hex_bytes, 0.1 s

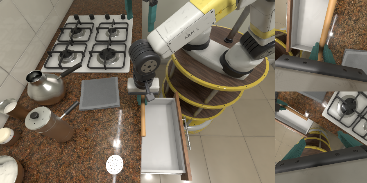R 3 316 535, 0 100 0, -69 0 72, 110. L 12 533 284, 0 100 0, -100 0 0, 16. Camera 881, -2 84 54, 100 2 0

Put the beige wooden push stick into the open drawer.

8007FF8008008008000008736ED81E7F080381DFF6
